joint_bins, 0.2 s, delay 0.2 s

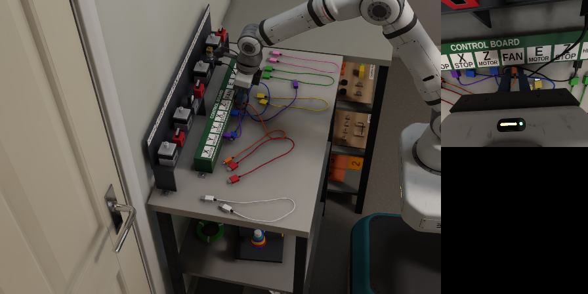R joints 9 30 94 1 45 -4, 652 -93 50, 18 -1 -98, -10 -99 0, 15. Torso joints 400. Base. Camera 438 1260 1314, 14 -66 -73, -99 -15 -6

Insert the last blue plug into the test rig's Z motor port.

126 127 127 138 133 78 32 128 128 128 128
